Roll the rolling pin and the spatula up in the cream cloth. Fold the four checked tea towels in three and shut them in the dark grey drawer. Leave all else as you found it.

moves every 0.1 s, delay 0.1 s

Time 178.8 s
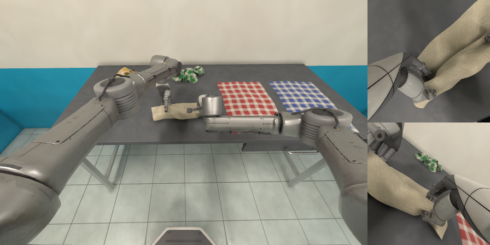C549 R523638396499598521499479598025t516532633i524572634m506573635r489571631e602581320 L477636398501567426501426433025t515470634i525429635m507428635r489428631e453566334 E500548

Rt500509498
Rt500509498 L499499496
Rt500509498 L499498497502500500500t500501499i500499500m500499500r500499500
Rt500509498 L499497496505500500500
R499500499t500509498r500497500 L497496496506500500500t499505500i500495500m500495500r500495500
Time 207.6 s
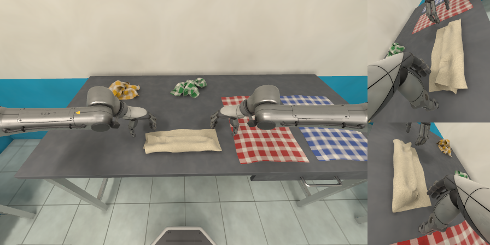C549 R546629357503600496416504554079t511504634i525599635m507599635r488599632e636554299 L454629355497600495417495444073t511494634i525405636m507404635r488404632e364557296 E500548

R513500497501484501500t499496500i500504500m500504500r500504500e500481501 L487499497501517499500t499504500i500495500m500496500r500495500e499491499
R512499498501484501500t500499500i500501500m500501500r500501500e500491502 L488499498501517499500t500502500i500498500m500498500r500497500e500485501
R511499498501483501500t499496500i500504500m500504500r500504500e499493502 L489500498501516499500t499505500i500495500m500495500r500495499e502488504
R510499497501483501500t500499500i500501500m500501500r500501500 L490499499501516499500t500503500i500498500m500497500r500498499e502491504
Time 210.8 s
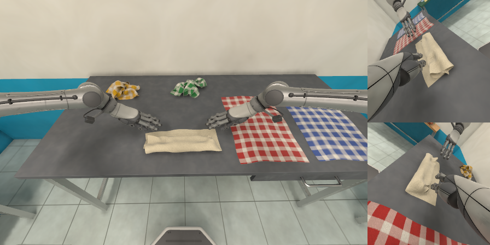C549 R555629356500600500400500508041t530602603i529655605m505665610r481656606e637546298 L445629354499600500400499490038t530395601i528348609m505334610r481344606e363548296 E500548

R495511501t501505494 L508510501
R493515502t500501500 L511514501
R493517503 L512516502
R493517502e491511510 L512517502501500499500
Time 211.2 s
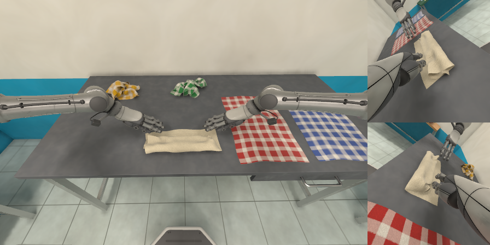C549 R552635357500600500400500508038t531606599i529655605m505665610r481656605e635549300 L449635355499600499400499490038t530395601i528348609m505334610r481344606e365551298 E500548

R494516502e492510509 L510517501
R495515501e493509508 L507515500
R496513500500500501500 L504513499
R498509500 L502509500
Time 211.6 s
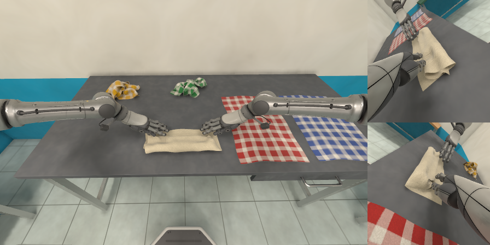C549 R550641358500600500400500508039t530604601i529655605m505665610r481656605e632553303 L453641356500600500400500490038t530395601i528348609m505334610r481344606e368556301 E500548

R500509499 L501509499
R500509499 L500509499
R500509499 L500509499e504505503
R500508499 L500508499i501497495e504502504
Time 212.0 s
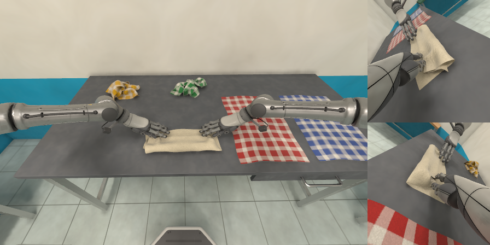C549 R550646358499600500400499507039t530604601i529655605m505665610r481656605e631556304 L453646356500600500400500490038t531395601i528348609m505334610r481344606e369559302 E500548

R500506499 L500506499e503503503
R500504498 L500504499
R500501499 Li501500498
R500501501 L500502500i501499498
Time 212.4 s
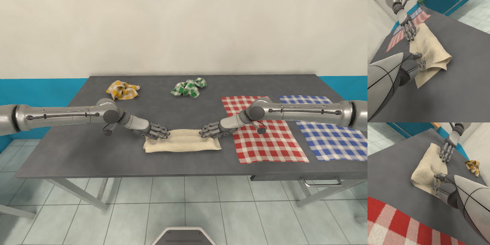C549 R550648358499600500400499508040t530604601i529655605m505666609r481656605e631558305 L453648356501600500401501490039t531395601i528346606m505334609r481344606e369561302 E500548

R500500503 L500501503i502499497
R500500505 L500501505i502499496
R500500508m499498502 L500500508m499502502
R500500510 L499499510i500498495
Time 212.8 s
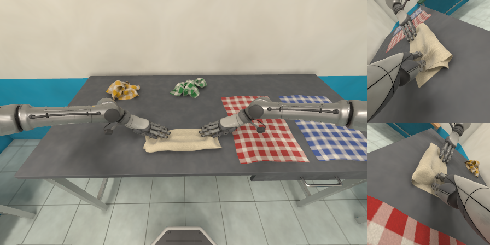C549 R550649360499600500400499507040t530604601i529655605m506667609r481656605e630559305 L453649358501600500400501490040t530395601i530346605m506333608r481344606e370561303 E500548

R500500511m498498503 L500499512i499499500m499503503
R500500513 L500500514
R500499515i499500500 L500500515i499502503m498503504
R500500516m498497503 L499500516i500501501
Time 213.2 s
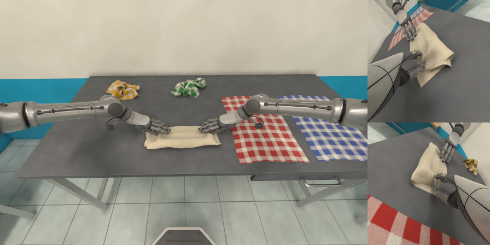C549 R549649366498600500400498507040t530604601i529655605m505667609r481656605e628560307 L453649364501600500400501490040t530395601i529345604m506333608r481344606e372562305 E500548

R500500517 L500500517
R500500517m498497503 L500500517m498504504
R500500517i501500500 L500500518m498504504
R500500518e486502512 L499500518m498504504
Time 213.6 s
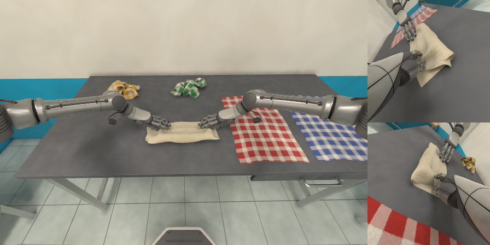C549 R549649373498600500400498507040t530604601i528655604m505666609r481656605e625562310 L453648371501600500400501491040t530395601i529345604m505334609r481344606e376564308 E500548

R500500518 L499500518
R499499517m498497504 L499500517
R500499516 L500500516e514501511
R500500516 L500500516m498504504
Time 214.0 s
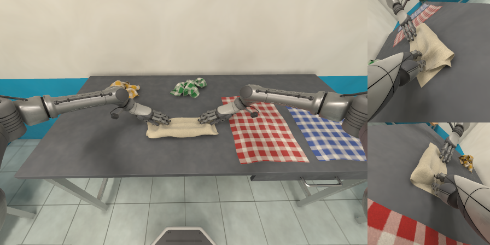C549 R549649381498600500400498507040t530604601i529655604m504666610r481656605e620564314 L453648379502600500400502491039t530395601i529345604m505334609r481344606e380566312 E500548

R500500514m499497503 L500500515
R499500512 L500501513m498503504
R500500511 L499500511
R500500509 L500500509
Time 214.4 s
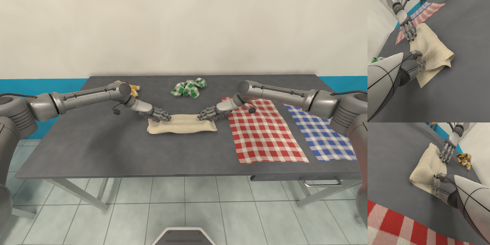C549 R549649387498600500400498507040t530604601i529655604m504665610r481656605e615566317 L453649385502600500400502491040t530395601i529345604m505334609r481344606e385568315 E500548

R501500507 L500500506
R500500504 L500500504
R500499502 L499499502
R501495500 L499495500m499504505
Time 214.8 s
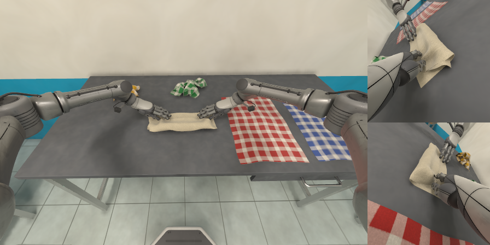C549 R549649390498600500400498507040t530604601i529655604m504665610r481656605e613567319 L453649388501600500400501491039t530395601i529345604m504334610r481344606e387568317 E500548

R502489499 L498490499m499504504
R503483499m500499500 L497483499
R503478499m501502498 L497478499m500499498
R504477498e502486501 L496477499m501496496e497486501
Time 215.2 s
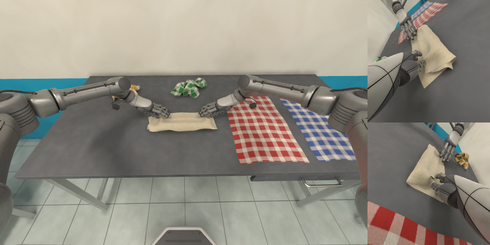C549 R550644390499600500400499507038t530604601i529655604m504663612r481656605e614564318 L452644388500600500400500490037t530395601i529345604m503338614r481344606e386566316 E500548

R504479498m501502498 L497479498
R503483499 L497482499
R502488500 L498488499
R500494499 L499494499
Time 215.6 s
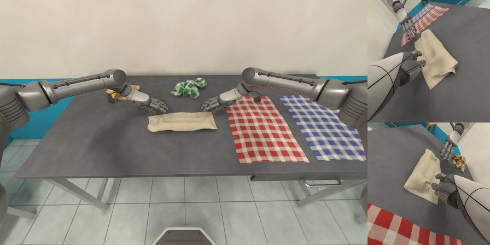C549 R552636390499600500400499508040t530604601i529655604m505666610r481656605e616558318 L450635388500600500400500490039t530395601i529345604m504334610r481344606e384560316 E500548

hold
R500499499
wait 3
R500499498 L501499498
hold
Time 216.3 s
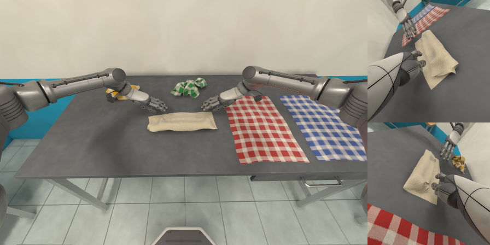C549 R552635390499600500400499507040t530604601i529655604m505666610r481656605e617558317 L450635388500600500400500490039t530395601i529345604m504334610r481344606e383559315 E500548

hold
hold
R497501492500500502500 L499501492501500498500
R495503485500500503500 L498503484501500496500
R493504479501500504500 L498504478500500495500
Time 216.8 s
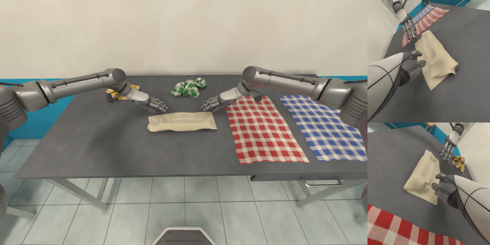C549 R551635389498600500400498507040t530604601i529655604m505666610r481656605e617558317 L450635387501600501400501490039t530395601i529345604m504334610r481344606e382560314 E500548

R492505477501500505500 L499505477500500495500
R494507480500500505500 L499507480500500496500
R496508484500500505500 L499508484500500496500
R498508490 L499508490
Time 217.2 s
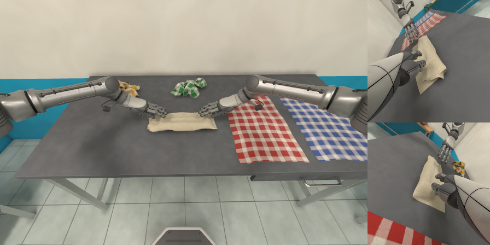C549 R548638380492600501401492508040t530604601i529655604m505666610r481656605e623560312 L450638378508600501401508490039t530395601i529345604m504334610r481344606e376562309 E500548

R499509495e498505501 L499510494500500499500e501505500
R500509497 L500509498
R500509498 L500509498
R501507497 L500507497
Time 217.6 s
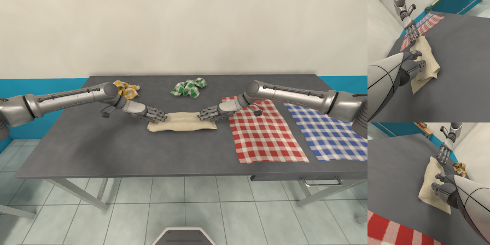C549 R547642378489599501401489507040t530604601i529655604m505666610r481656605e624562311 L450642376510599501401510490039t530395601i529345604m504334610r481344606e375564307 E500548

R500505496 L500505497
R500502496 L501502496
R500500496 L501500495
R500499495 L500499494
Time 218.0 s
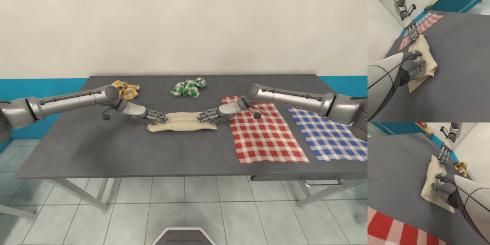C549 R548644377489599501401489507040t530604601i529655604m505666610r481656605e624564311 L450644375510599501401510490039t530395601i529345604m504334610r481344606e375565306 E500548

R500499493 L500499494
R500499492 L500499493
R500499492 L500499492
R500499491 L500499491
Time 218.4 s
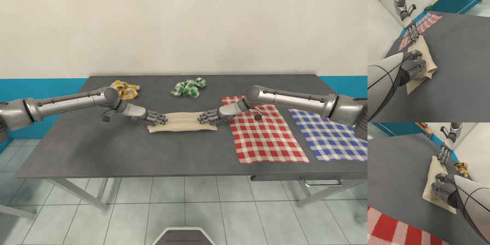C549 R548644374489599501401489508040t530604601i529655604m505666610r481656605e625563309 L450644373510599501401510490039t530395601i529345604m504334610r481344606e373565305 E500548

R500499490 L500499490
R500499490 L500499490
R500499490 L500499489
R500499489 L500499489
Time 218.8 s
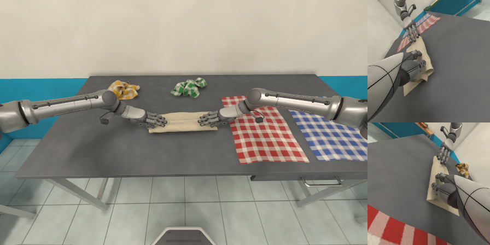C549 R548644371489599501401489508040t530604601i529655604m505666610r481656605e627563308 L450644369510599501401510490039t530395601i529345604m504334610r481344606e371564303 E500548

R500499488 L500499488
R500499488e503496498 L500500488e498497498
R500499488 L500499488
R500499488 L500499488
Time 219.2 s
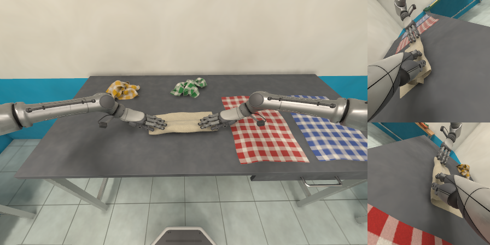C549 R548644366489599501401489508040t530604601i529655604m505666609r481656605e629561306 L450644364510599501401511490040t530395601i529345604m504334610r481344606e369563301 E500548

R500500488m500499501 L501500488500500500500m501501501
R501500488 L501500488
R501500487 L500500488m502502502
R500500488m500498502 L500500488m501503503
